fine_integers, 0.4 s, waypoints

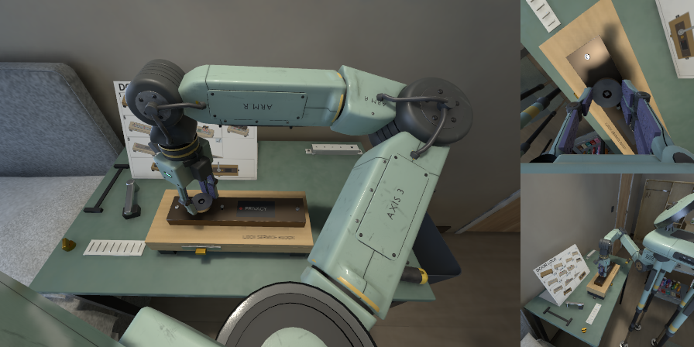R 428 254 152, 0 0 -100, 99 -16 0, 45. Base. Head 22 48. Camera 229 29 534, 62 25 -74, 37 -93 0
42772,25440,15167,23925,20342,-35,4517,0,0,0,3834,8389

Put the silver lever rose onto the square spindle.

42781,25449,14174,23918,20350,-22,3608,-13,-9,1,3804,8379
